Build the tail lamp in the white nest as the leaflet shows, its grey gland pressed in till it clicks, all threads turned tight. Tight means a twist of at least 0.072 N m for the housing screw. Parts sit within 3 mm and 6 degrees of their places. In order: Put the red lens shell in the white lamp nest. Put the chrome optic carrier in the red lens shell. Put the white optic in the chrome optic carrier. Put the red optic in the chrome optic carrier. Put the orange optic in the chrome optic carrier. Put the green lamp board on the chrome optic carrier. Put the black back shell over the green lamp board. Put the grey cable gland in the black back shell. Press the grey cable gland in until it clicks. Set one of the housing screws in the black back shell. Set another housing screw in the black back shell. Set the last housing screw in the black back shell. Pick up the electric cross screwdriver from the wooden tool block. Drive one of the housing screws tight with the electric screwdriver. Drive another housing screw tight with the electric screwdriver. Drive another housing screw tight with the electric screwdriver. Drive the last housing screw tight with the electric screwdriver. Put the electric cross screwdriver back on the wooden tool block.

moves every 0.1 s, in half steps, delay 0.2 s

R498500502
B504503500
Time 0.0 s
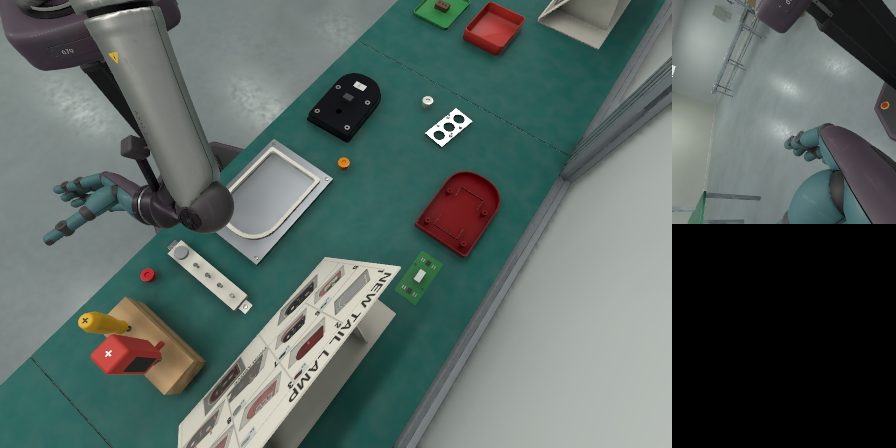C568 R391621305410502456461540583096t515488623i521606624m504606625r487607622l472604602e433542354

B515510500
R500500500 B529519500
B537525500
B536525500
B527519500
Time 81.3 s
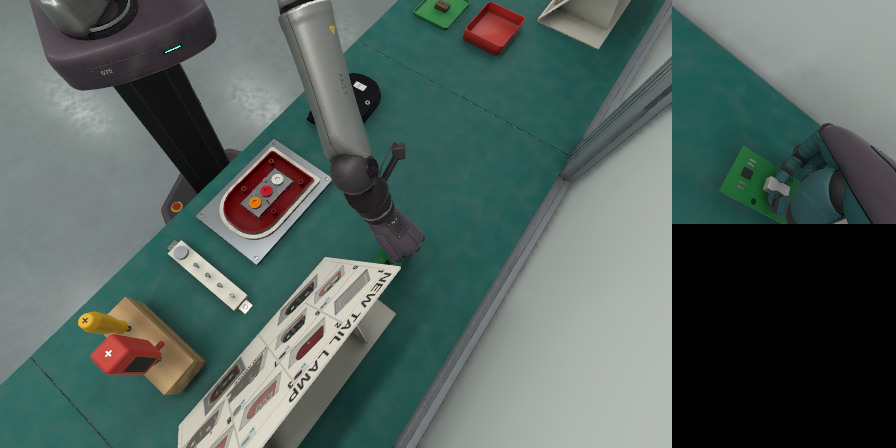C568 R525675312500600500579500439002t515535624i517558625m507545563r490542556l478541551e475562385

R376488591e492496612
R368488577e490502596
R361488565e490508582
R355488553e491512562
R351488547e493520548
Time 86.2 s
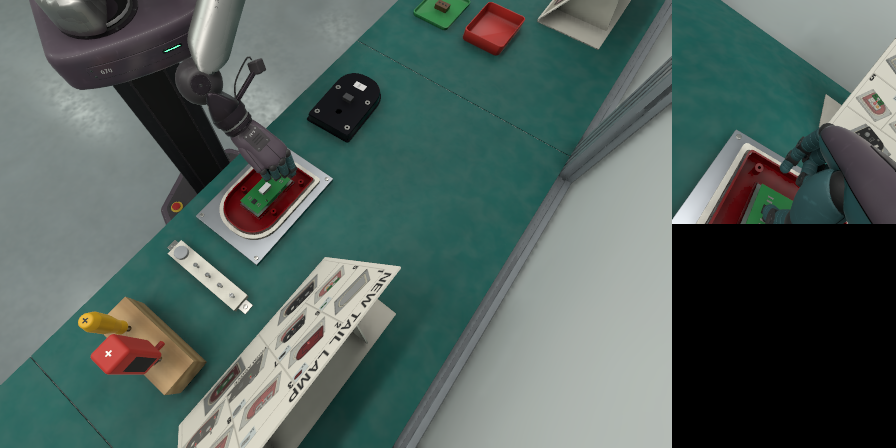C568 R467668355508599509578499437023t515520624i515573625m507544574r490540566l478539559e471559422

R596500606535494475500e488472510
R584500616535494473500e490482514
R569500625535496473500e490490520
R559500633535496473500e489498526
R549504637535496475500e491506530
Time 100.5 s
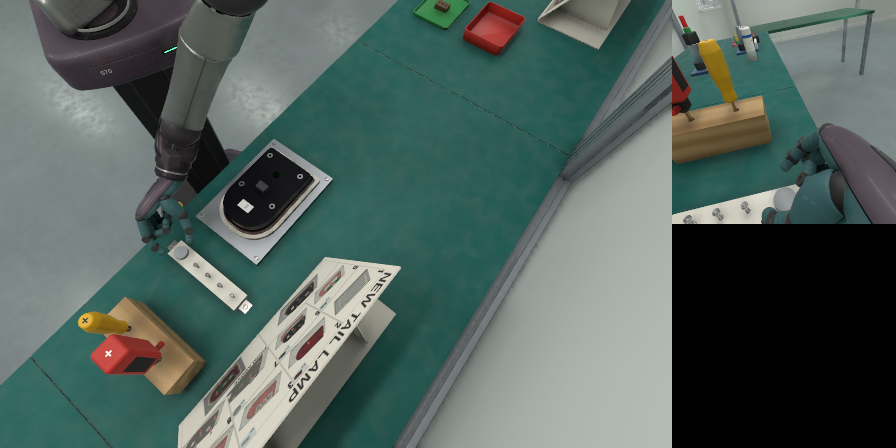C568 R411673311531571437410499456027t515518624i515576626m506543574r490540566l478539559e466564355

hold
hold
R498500500
hold
hold
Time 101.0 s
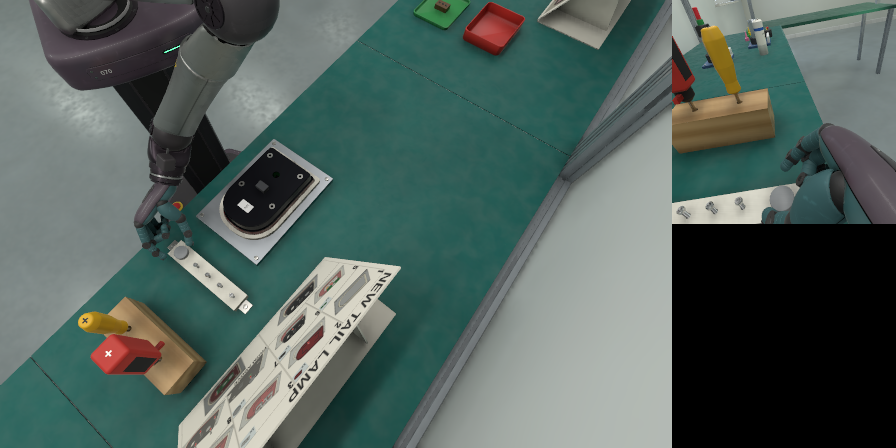C568 R410676310535571439413500450027t515518624i515576626m506543574r490540566l478539559e465571352

R498504502
R498510502500498500500
R498522502
R496528502
R496528502
R496524500
hold
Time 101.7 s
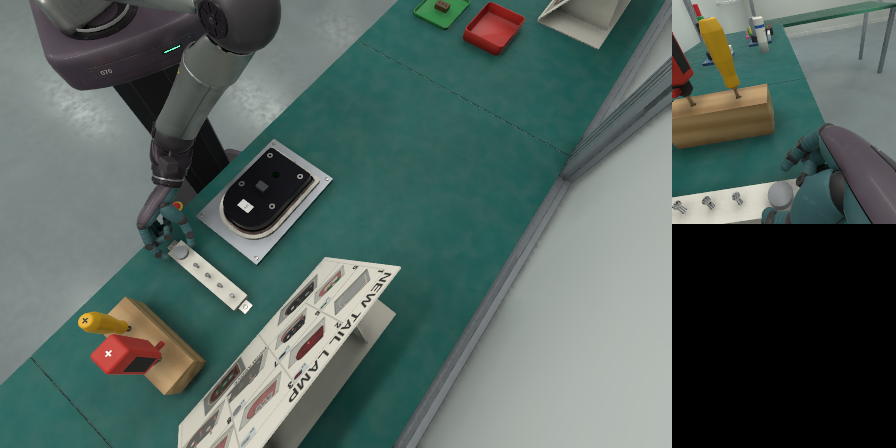C568 R410679311536571439414500449027t515518624i515576626m506543574r490540566l478539559e466574352

hold
hold
hold
Rt500506500i500493500
R500500502t500502500i500497500
Rt500506499i500493499m500500499r500500498l501500499
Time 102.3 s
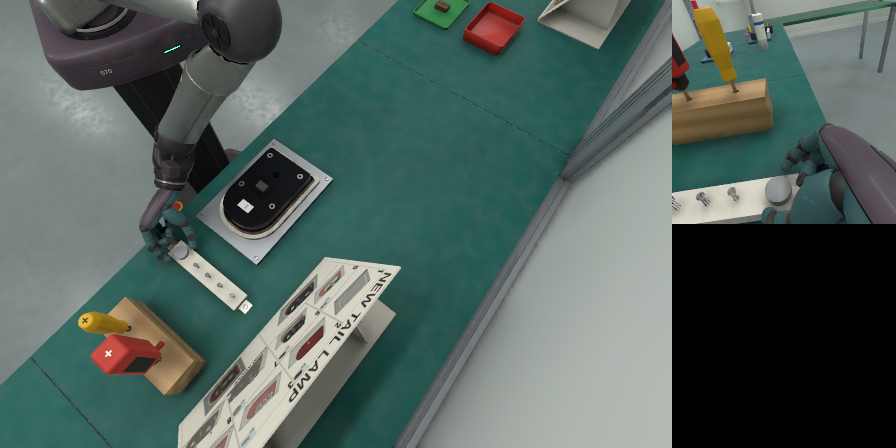C568 R410682310536571439414500449025t515519624i515575626m506543574r490540566l478539559e465577351

Rt500504500i500493500m500500501r500501500l501500500
Ri500494500r500500501
R498500500t500503500i500495500r500500501
Rt500504500
Rt500503500i500495499m500500499
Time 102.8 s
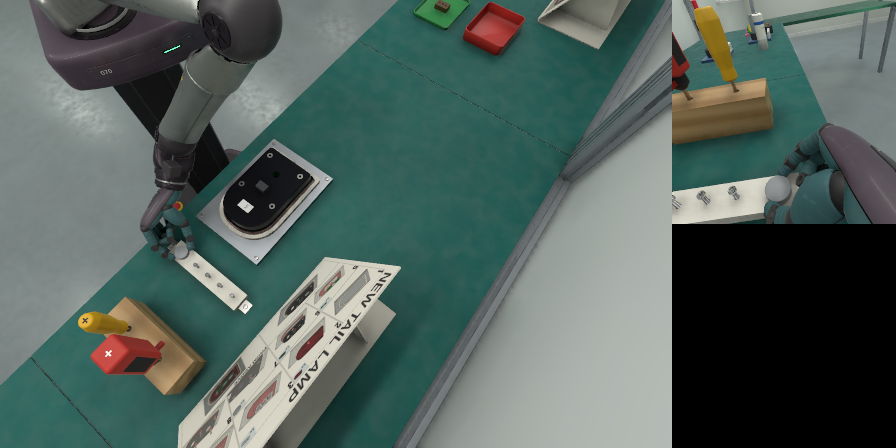C568 R410682311536571439414500449016t515524624i515567626m506543574r490540566l479539559e465577351

Rt500505499i501492498m500500497r500500497l500500498
hold
Rt500507499i501491498m500500497r500500497l500500497
Rm500500497r500500497
R498496502i501491498m500500497r500500497l501500498
R500488502t500507498i501490498m500500497r500500497l501501498
R502476502m500500497r500500497l500501498
R512454506m500500497l500500498
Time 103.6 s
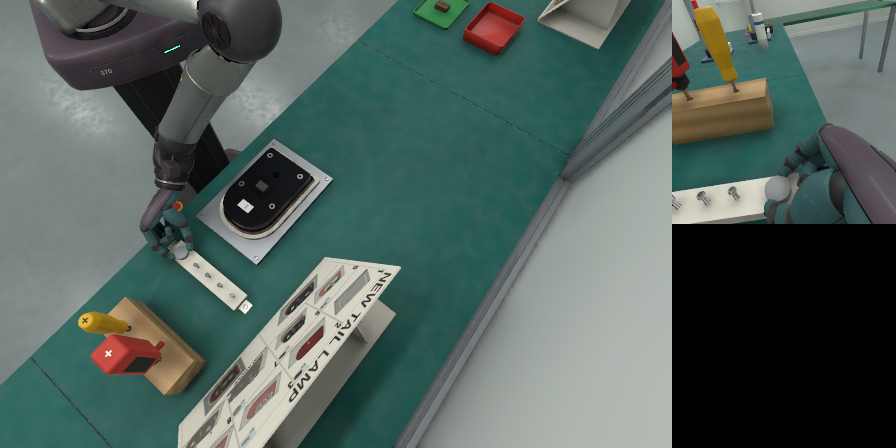C568 R410682310536571439414500449014t515526625i515566626m506543569r490540561l479540555e465577351

R526434513t501505499i501494498m500501498r500501498l500501498
R550420521i501496499r500502500l500501500
R573416530m500500501l500500501e510374580
R599426538500502498500i500495499
R617444546m500500502r499500501
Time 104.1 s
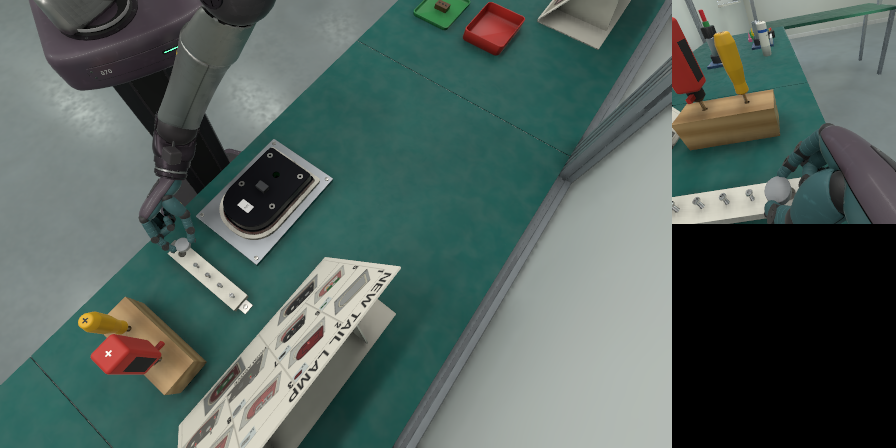C568 R417670313536571439414500449015t515525624i516565626m506544566r490542559l479541554e466561357

R627464557500504498500
R627478569
R616488586500504500500
R606494602
R592498616
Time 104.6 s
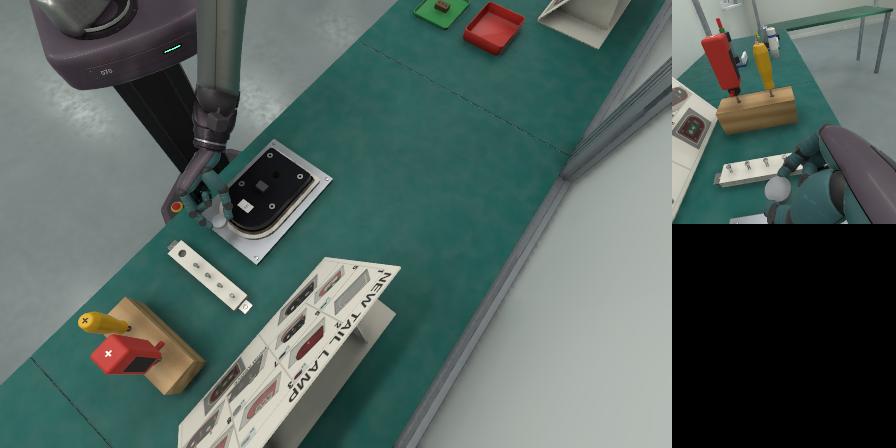C568 R438662322535571438413500451015t515525624i515565626m506544568r490541560l478540554e467546373

R581502626500502500500
R567508623500504500500
R558516611t500506499i501493498
R542526587t500507499m500500499
R531534563t500508499i501492498r500500499l501500499e519534534
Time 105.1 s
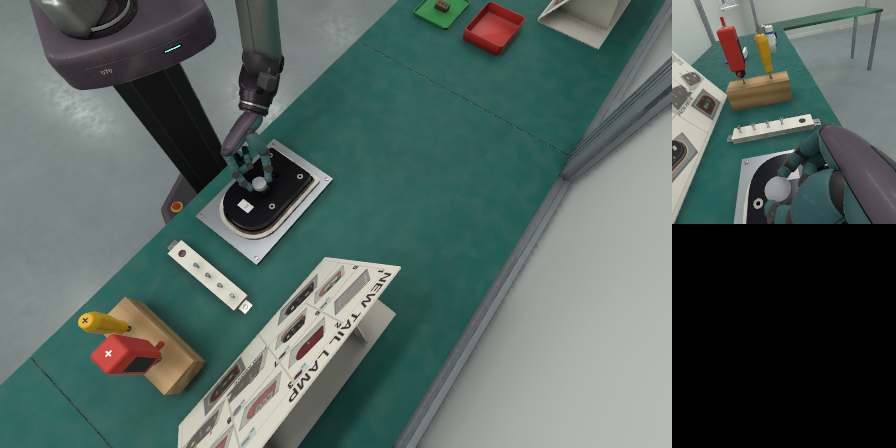C568 R455663344534571438412500452015t515525624i515565626m506544568r490541560l478540554e468541387

R517532536i501493499m500500498r500501498e518534524
R508528518t501505499i501495499m500500499r500500499e514528516
Rm500500501
R498510502r500500501l500500501
hold
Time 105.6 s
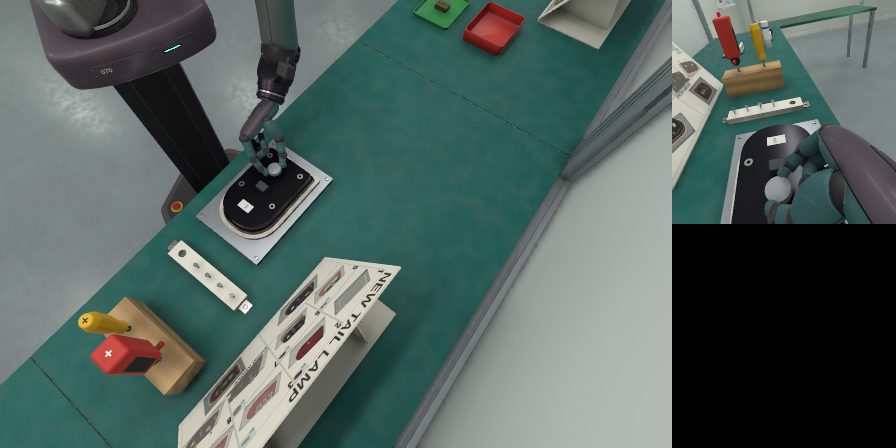C568 R460668354533571437412500453015t515525625i515565626m507544566r490542559l479540553e471547393

hold
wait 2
R498500500502500500500
R496500500
R496506500504500500500
R496510500
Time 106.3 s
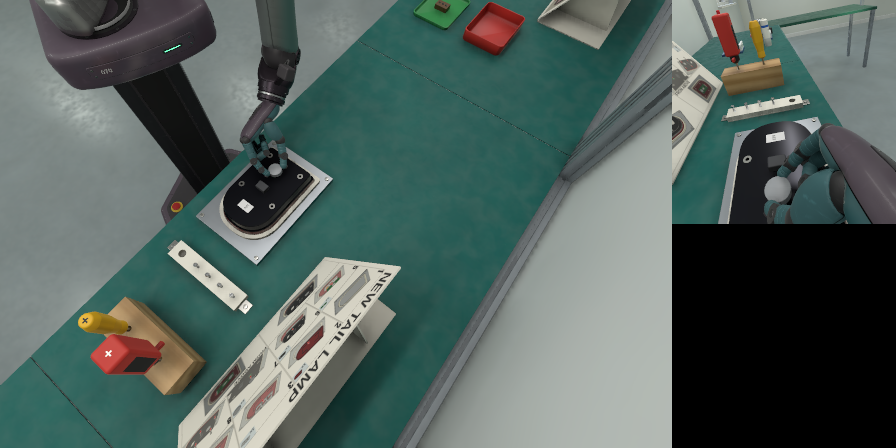C568 R460669354533571438412500453015t515525624i515565626m507544567r490542560l478540554e471548393

R496514500
R496514500
hold
hold
hold
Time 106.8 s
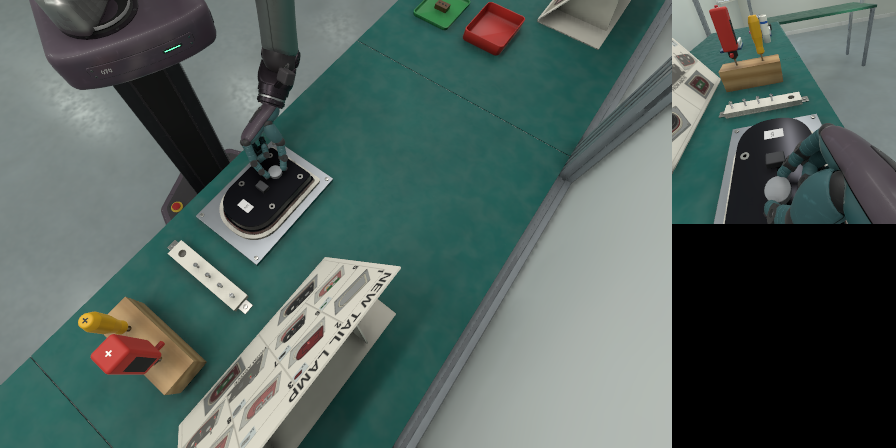C568 R460672354533572439412501453015t515525624i515565626m507544567r490542560l478540554e472550393

R498500500
hold
hold
Rt500503499i500497499
Rt501500500i500499500
Rt500498500i500502500
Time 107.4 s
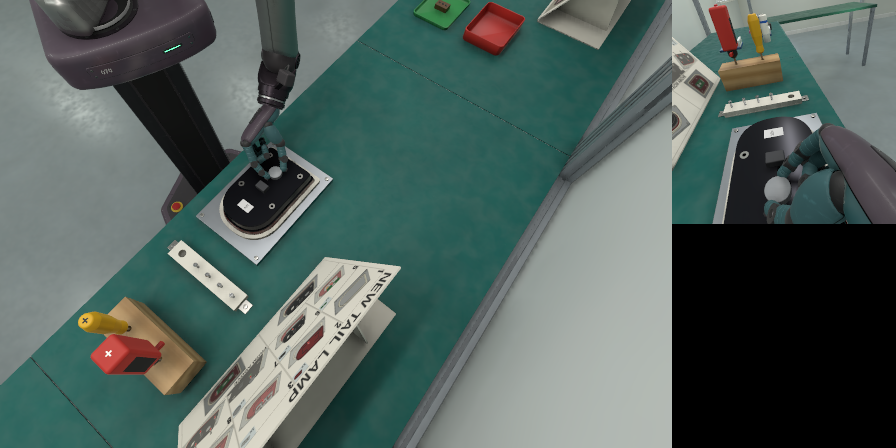C568 R460672354533572439412501453015t515525624i515565626m507544567r490542560l478540554e472550393

Rt500496500i500504500
Rt500493500i500509500m500500502r500499502l500500501
Rt500496500r500498503l500500502
Rt500499500i500504500m500501503r500498503l500500503
Rt500502500m500500505r500499503l500500502
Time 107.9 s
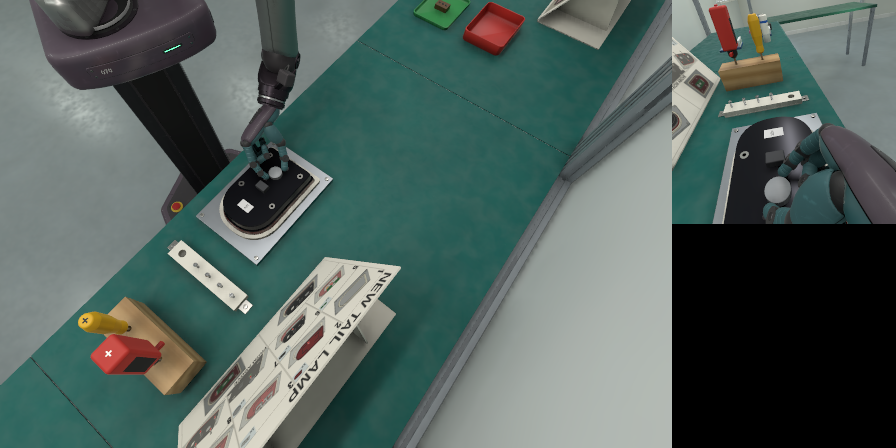C568 R460672354533572439412501453023t515519624i515571626m507544568r490541561l478540555e472550393

R498496500l500500502
R498488500r500500502
R498482500r500500502
R498478500l501500501
R498480500
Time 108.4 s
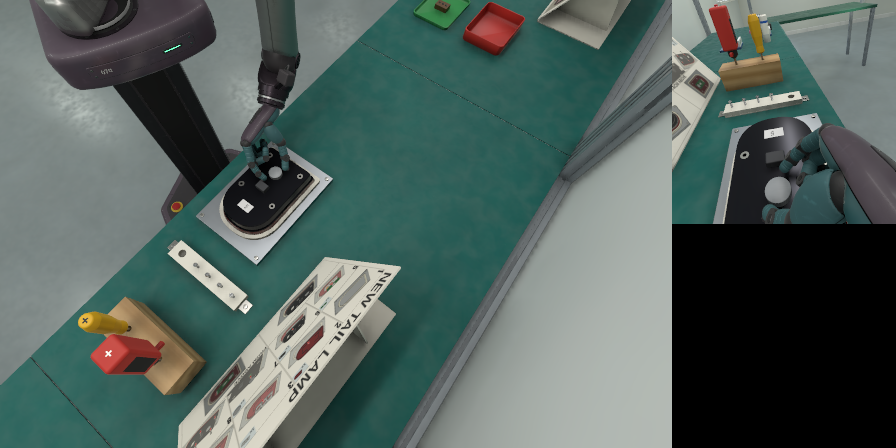C568 R460672354533572439412501453024t515520624i515574626m507544574r490540564l478540558e472550393

Rl501499501
hold
hold
hold
Rt500505500i500494500r500501500
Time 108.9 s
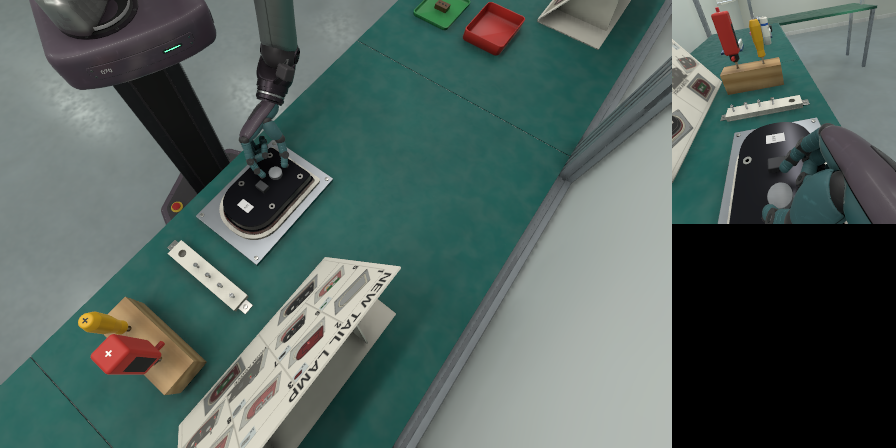C568 R460669354533572439412500453024t515520624i515574626m507544574r490540566l479539559e471547392

hold
Ri500494500
Rt500504500i500493500
Rt499504500i500494500
Rt499504500i500493500
Rt500504500i501493500
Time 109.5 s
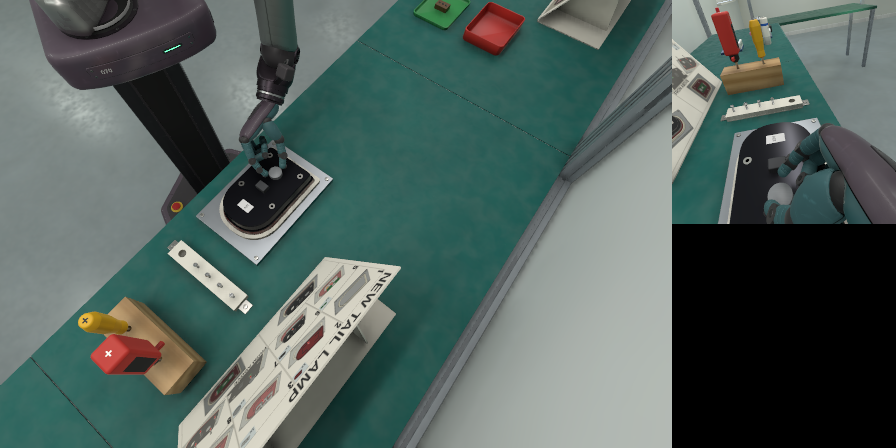C568 R460669354533572439412501453014t516526624i515565626m507544574r490540566l479539559e471547392

Rt500504500i501493500
Rt500505500i501493500
Rt500505500i501493499
Rt500505500
Rt500505500
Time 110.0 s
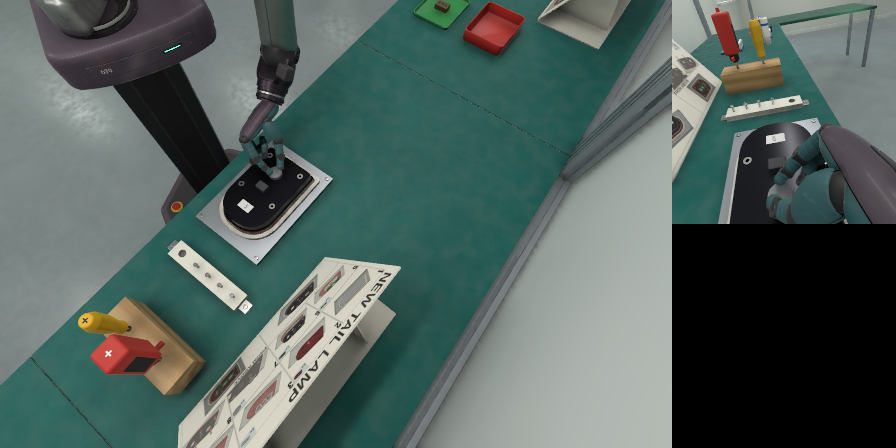C568 R460669354533572439412501453002t515532624i516555626m507544574r490540566l479539559e471547392

Rt500505500
R498502502t500505500i500499500
R500506502t500505500
R500512502t500505499i500496499
R500516500t501515494i502485494m500500498r500500498l500500499
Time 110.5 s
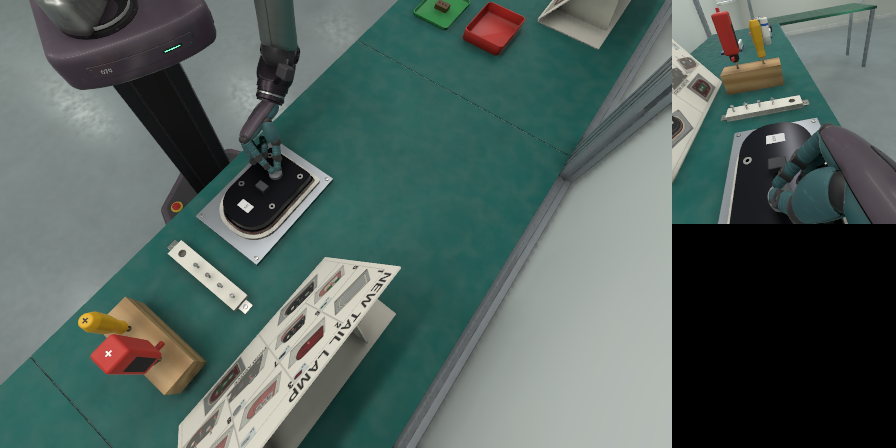C568 R460669354533572439412501453000t515539625i517552626m507544574r490540566l479539559e471547392

R498516500t502526488i505473487m500500497r500500497l500500497
R498518500t503534482i507467481m500500497
Rm500500497r500500497l501501497
R498512498m500500497r500500497l501501498
R498500498m500500497l501501498
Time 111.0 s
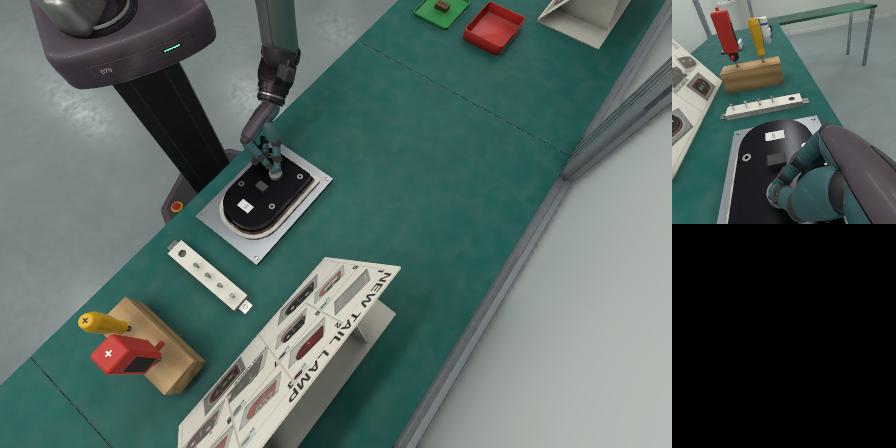C568 R460670355533571438412501453000t518541624i517549625m507544571r490540563l479539557e472549393

R498486498m500500497r500500497l500500498
R498472498m500500497l500500498
R498460498m500500497r500501497l500500498
R496466500t504532483m500500497l500501498
R498478500r500501498
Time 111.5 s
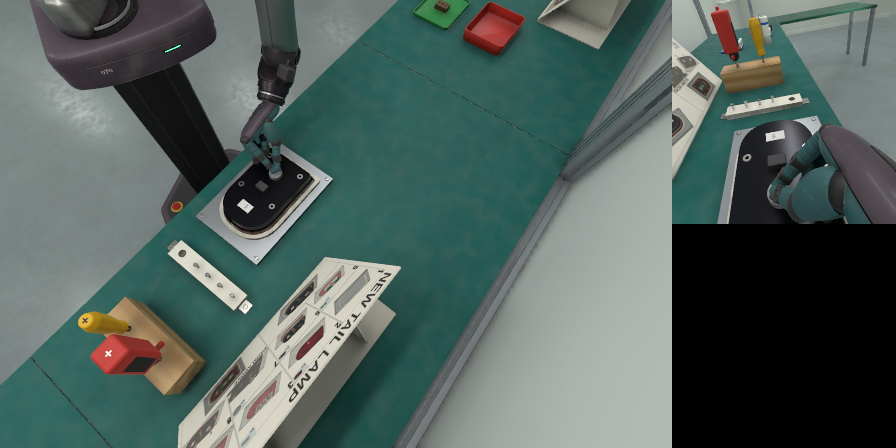C568 R460668354533572439412501453000t515541624i517549625m507544566r490540559l479540553e470545392

Rm500501498r500501498l500501499
Rl500501499
Rr499501499
Rt503529485i506472484m500501498r499501499l500501499
Rt502520490i504480490r500501498l500501499
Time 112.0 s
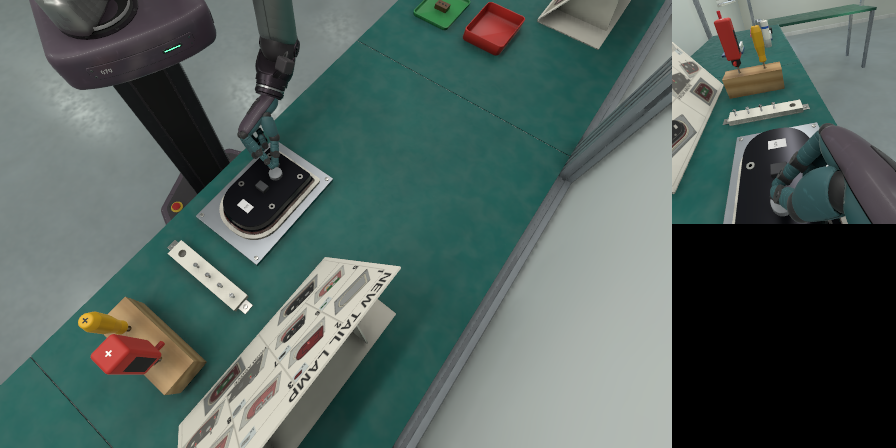C568 R460665354533572439412501453000t515541624i517549625m507545563r490542556l478542551e469543392

Rt501515493i502490496m500499502r500500499
Rt500493500i500514503m499496521r500494509l501496503
Rt499465503i500540503m498519554r499501544l504491522
Rt498455502i502550499m497554559r497539566l501507549
Rt500455499i505543496m498557541r497567555l495546554
Rt501474496i503522495r499558525l491569530
Rt501485496i502512496m500517500r500529502l493557504
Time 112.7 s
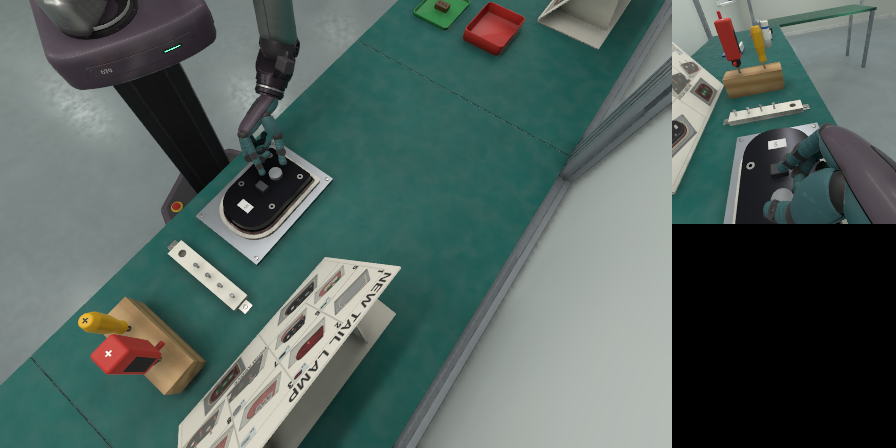C568 R460665354533572439412501453042t514515627i517584629m505559613r489541598l481533573e469543392

Ri501505498m500511499r500513498l498524495
Rt500497499r500509499l500506498
Ri501503499l500503498
Ri500503499
hold
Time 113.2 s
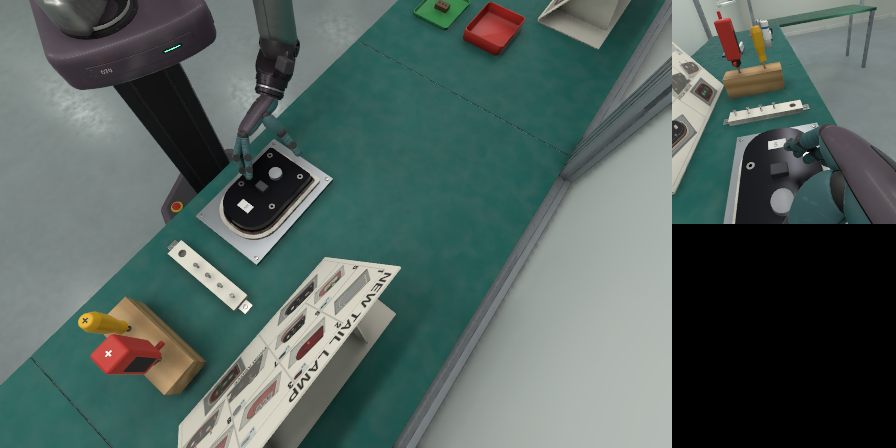C568 R460665354533572439412501453096t515487622i521603625m504605625r488605622l473601604e469543392

Rl500501500
Rt500501501i500501500
Rl500499501
Rl500500501
R496498498t500512501i500490501m500488500r500489500l500492504
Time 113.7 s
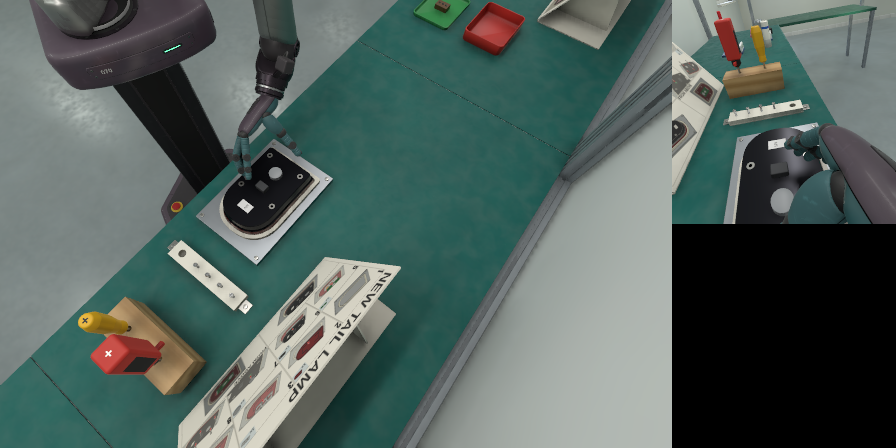C568 R460665354533572439412501453096t515487623i521605624m504606625r488607622l472604602e469543392

R492496492504500502500t500512501i500485501m500487500r500488500l500491505e504494492
R484494480508500504500t500515501i500486501m500487501l500490505
R473494463514500508500t500513500i500489500m500487500r500490499l500488503
R457494441520502510500t500513500i500488500m500488500r500489500l500489502
R442492419526502515500t500512500i500489500m500488500r500489500l500488501
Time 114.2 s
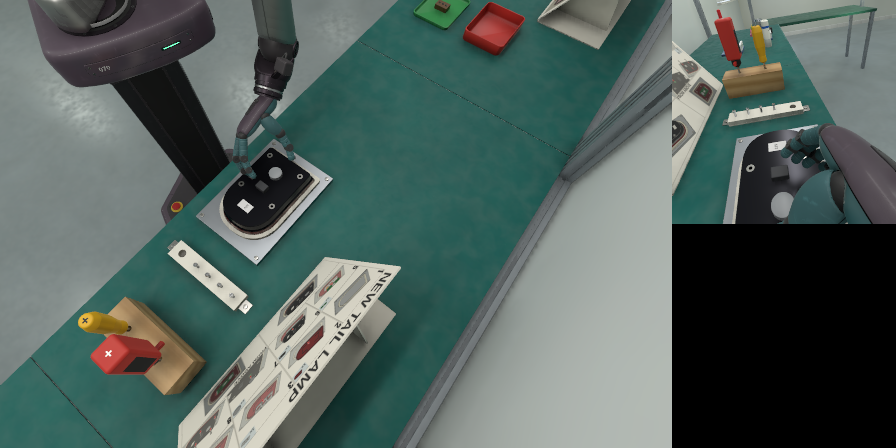C568 R459664352532574441412500453072t515504624i521589626m504591626r488594622l472591609e469541389

R426490398532502519500t500511500i500489500m500488500r500488500
R416492384536500523500t500510500i500488500m500488500r500488500l500492499
R411494376538500523500t500509500i500487500m500488500r500488500l500491499
R407494372538500525500t500509500i500494500m500489500r500488500l500490500
R407496372538500523500t500509500i500494500m500495500r500495500l500495500
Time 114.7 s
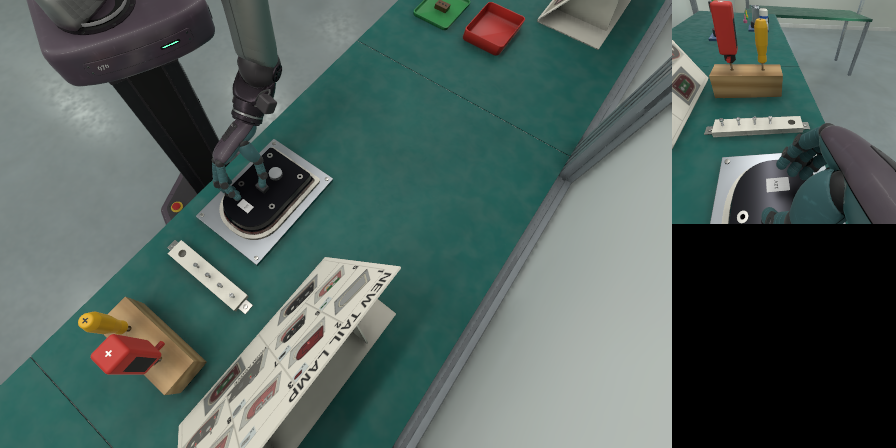C568 R447664336522586455411499454039t515519624i521573626m504573625r488576622l472576609e463534374

R407498372538500523500t500501500m500499500r500494500l500496500
R410506380538502523500t501510498i500490498m500497499
R420518390538502523500t500502499i500497499m500499499
R436530411536500523500t501511497i500495498m500496499
R451540433532500519500t500499500i500502500m501500500
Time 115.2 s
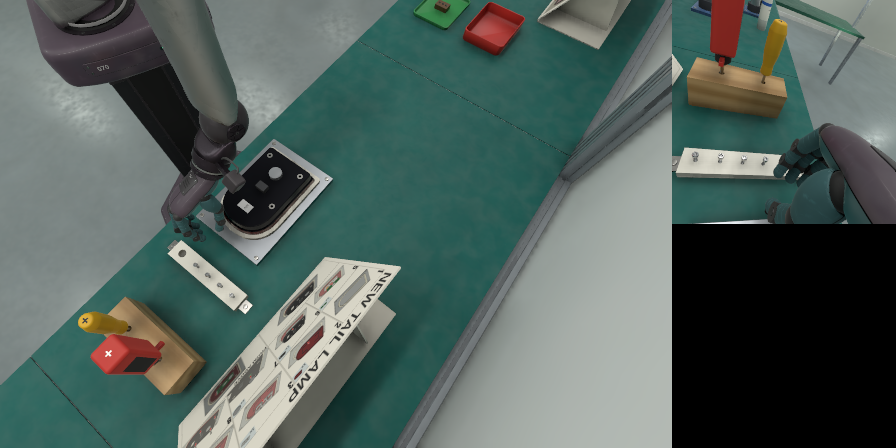C568 R430664313508597478411497454019t515529624i521561625m504565625r488566622l472568609e446529351

R467542455526500515500t500505499i500498500m500498500
R481540474518500510500t501509498i500496499m500498499
R490530488t499497501i500502501m500501501
R496518496506500504500t499493502i500505501
R498508500502500502500t499491503
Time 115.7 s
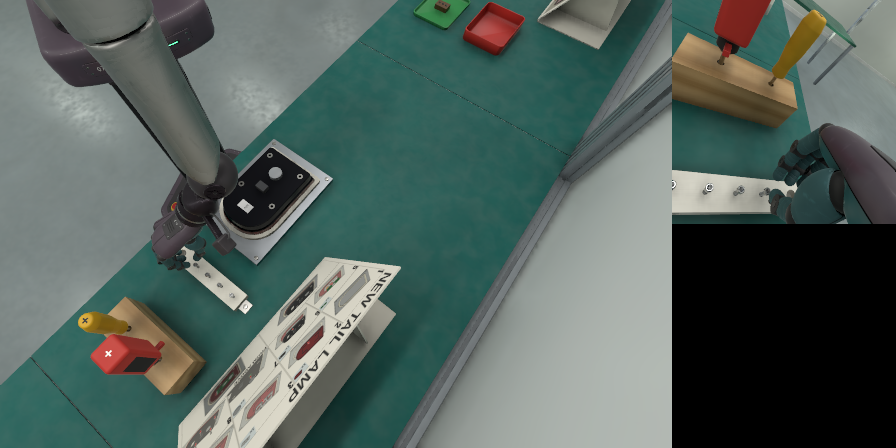C568 R422672302496600497412495453007t516538622i521558624m504562624r488565622l472567609e436536335

hold
hold
hold
R498506502
R498512502
R498522502e518522500
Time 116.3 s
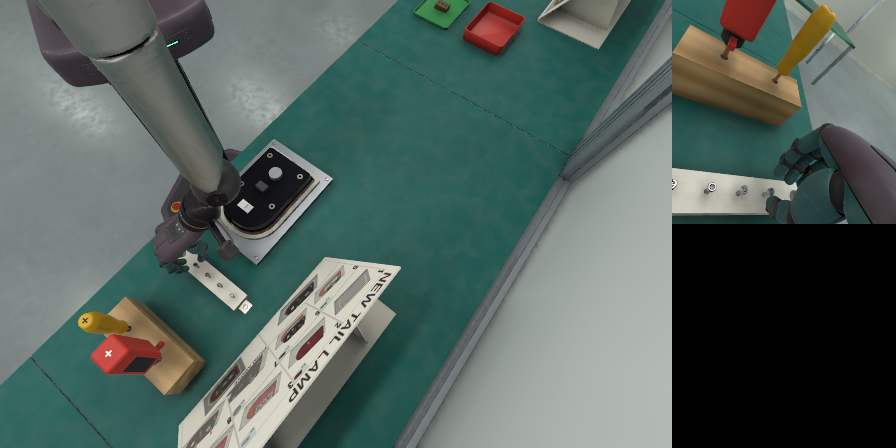C568 R422673302495600498412495453020t515529625i521564625m504564625r488565622l472567609e436537334

R498528502e518528498
R498528502e516528496
R498524500
R498516500
hold
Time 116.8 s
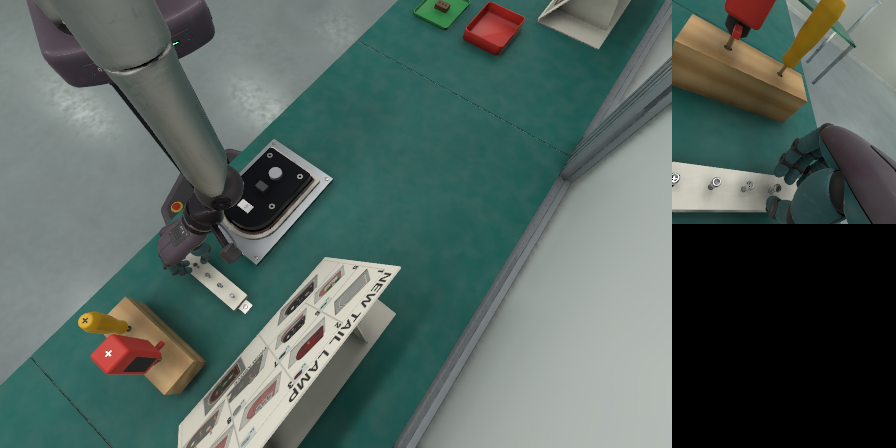C568 R422678302495600498412495453020t515529625i521564625m504564625r488565622l472567609e439542333

hold
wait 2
Rt500506500i500496500m500495500r500494500l500495500
R496500502
Rt500506500i500496500m500494500r500494500l500495500
Rt500505500i500495500m500495500r500495500l501495500
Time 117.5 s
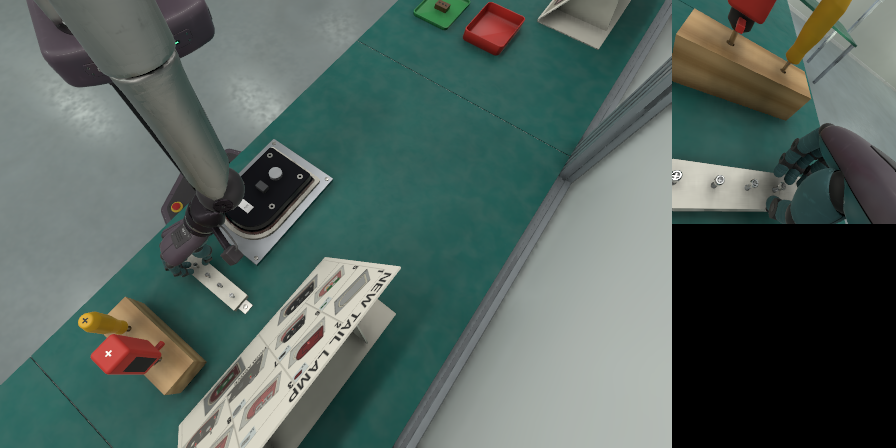C568 R422679302495600498412495453016t515532625i521562625m504562626r488562622l472565609e439543333

hold
Rt500504499i500498500m500499500
Rt500505498i500498499m500498499
Rt499500500i500499500m500499500
Rt500499500
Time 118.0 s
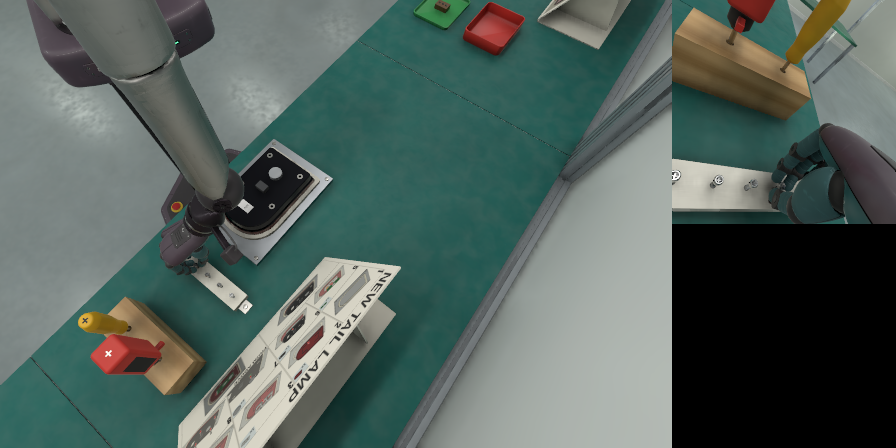C568 R422680302495600498412495453004t515538625i521557625m504556626r488556622l473559609e439543333

Rt500498501i500498500
Rt500499500i500499500
R498496502m500500499
R498494502
R498490502t500501500
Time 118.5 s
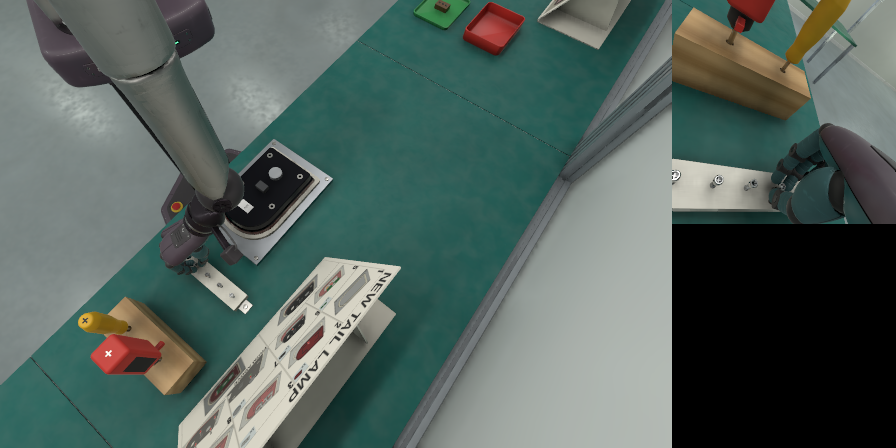C568 R422680302495600498412495453004t515537625i521556625m504556626r488556622l473559609e439543333

R498482500
R498472500
R498458500
R498444502
R500438506500498500500
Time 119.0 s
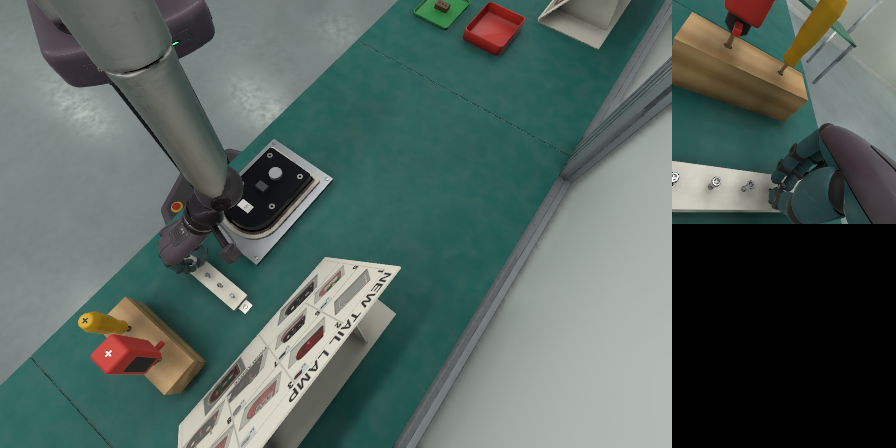C568 R422677302495600498412495453004t515537625i521556625m504556625r488556622l473559609e438540334

R506436516500496500500
R517442534500492500500
R529452557500488500500
R542466581500482500500
R554480603500478500500e543474565
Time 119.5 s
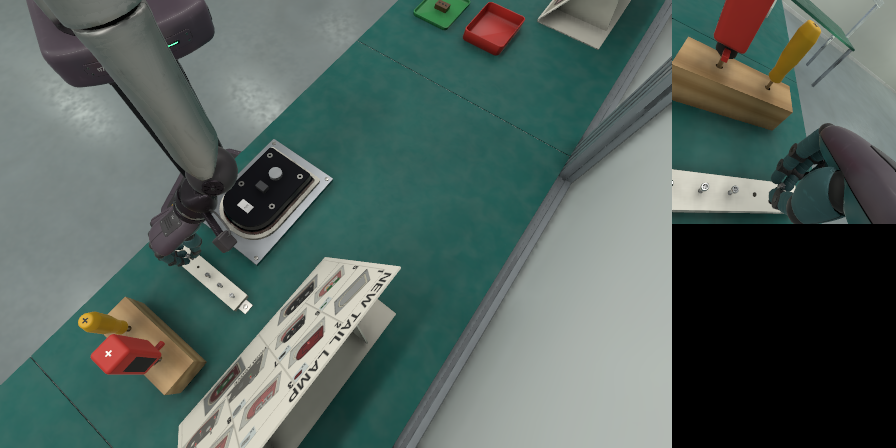C568 R423666305495600498413495451004t515537625i521556625m504556625r488556622l473559609e435529339

R564490619500474500500e555482571
R569496631500472500500
R571498635500470500500
R571498637500470500500
R571498637500470500500
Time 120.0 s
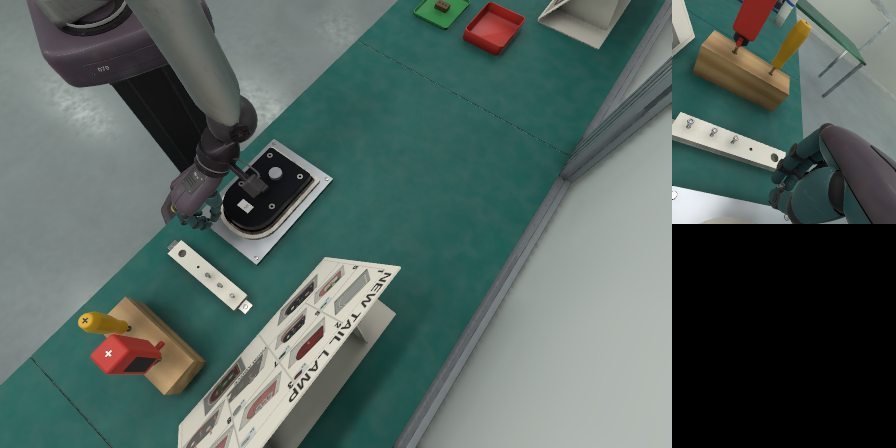C568 R433662323496600497420495440004t515537625i521556625m504556625r488556622l473559609e442526350

R573498638500470498500
R571500633500470500500
R565504625502472500500
R556510611502474500500
R544512591502478500500
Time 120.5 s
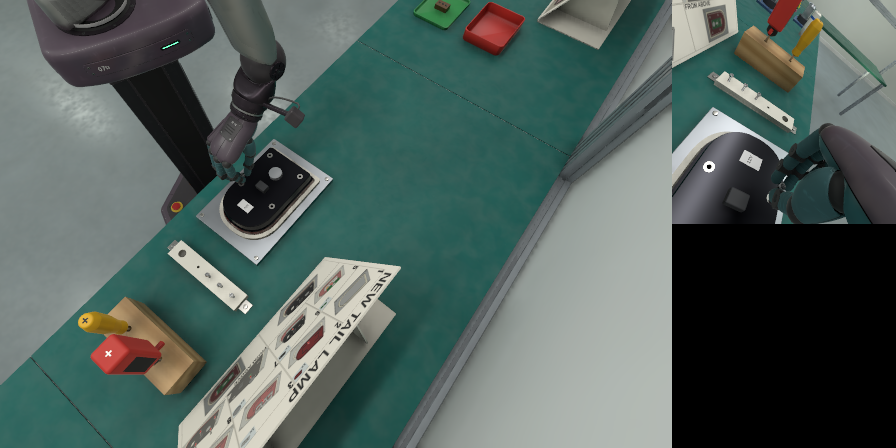C568 R447662349496600495434494425004t515537625i521556625m504556625r488556622l473559609e452526364

R533514567500482498500
R521512542500486498500
R510510522
hold
R500502504
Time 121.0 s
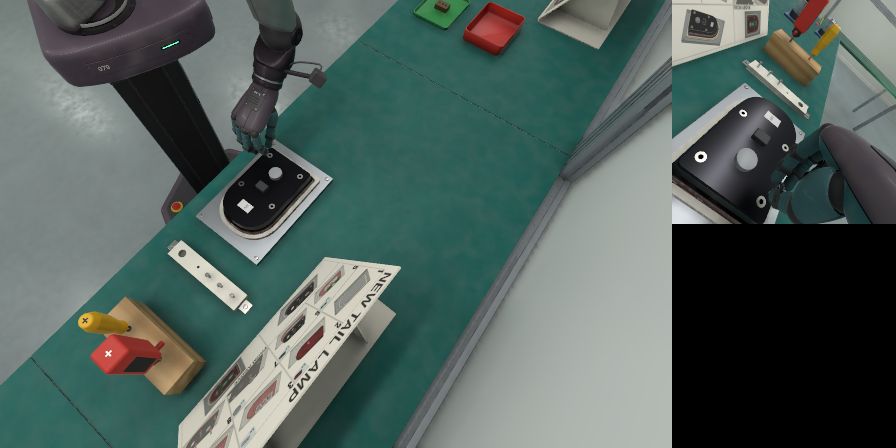C568 R456664365497600495445495416004t515537625i521556625m504556625r488556622l473559609e459530373

hold
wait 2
R498500500
R498502500
R500506498e506506504
R500512498e510512506
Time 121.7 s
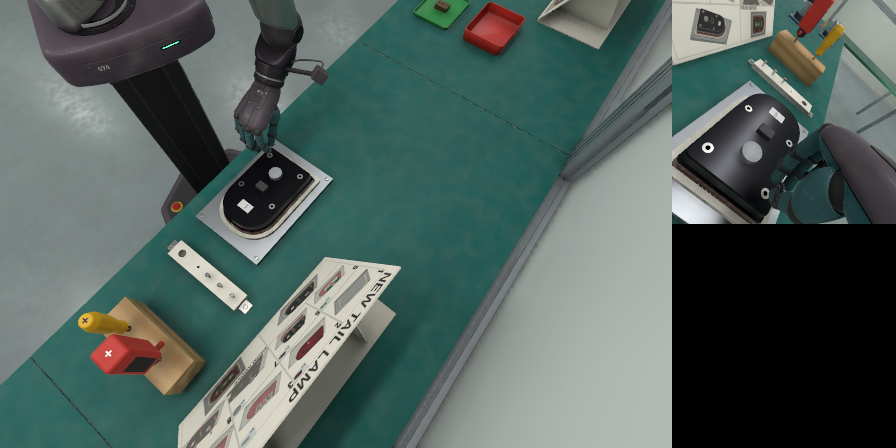C568 R457665367497600495447495415004t515537625i521556625m504556625r488556622l473559609e460530374

R500518498
R498524500
R498526500
R498526500
R498522502
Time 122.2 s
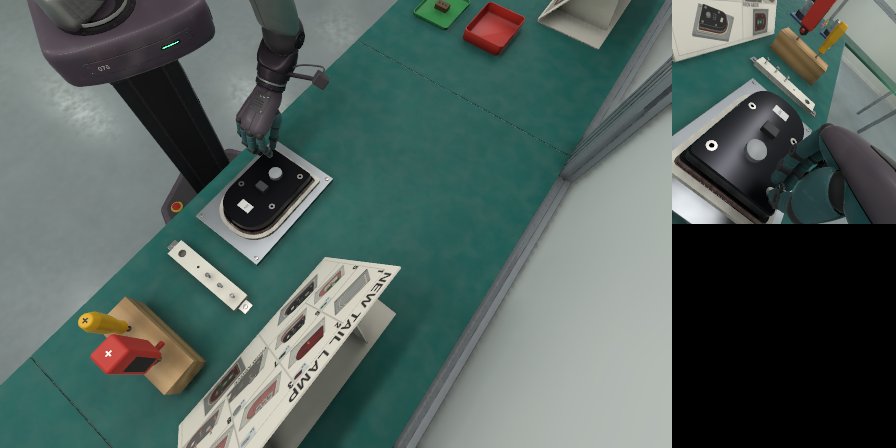C568 R458669366497600496447495415004t515537625i521556625m504556625r488556622l473559609e462534375

R498516502
hold
hold
hold
Rt500494500i500506500m500506500r500506500l500506500
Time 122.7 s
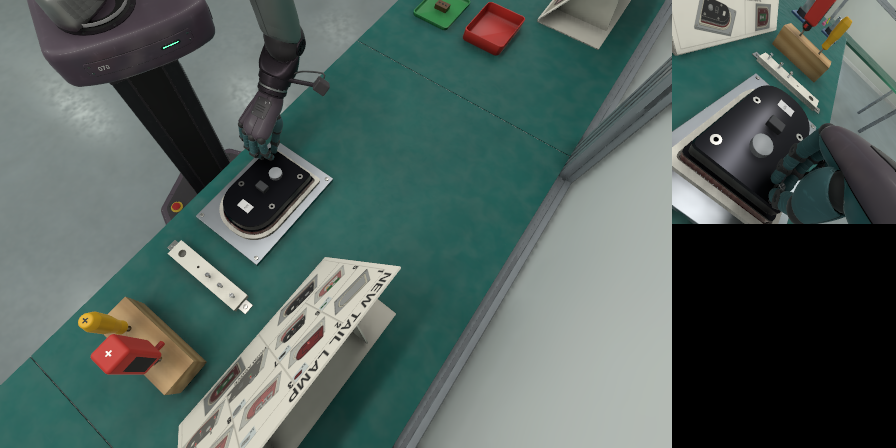C568 R458672366498600495447495415004t515538625i521556625m504556625r488556622l473559609e464536375

Rt500490499i500508500m500508500r500508500l500507500
Rt500488499r500508500l500507500
Rt500489500
hold
R498494500t500501501
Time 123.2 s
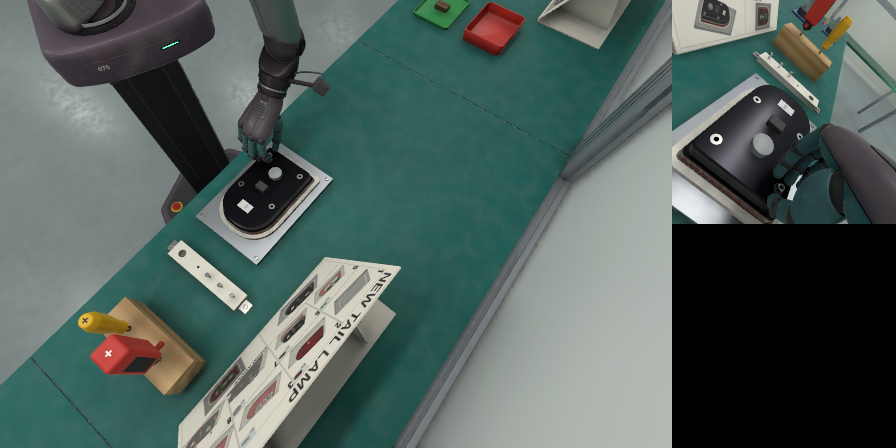C568 R458672366498600496447495415020t515529624i521563625m504564625r488564622l473566609e464537375

R498488500t500503501
R494476494
R490468486t500502500
R483462470
R477462450
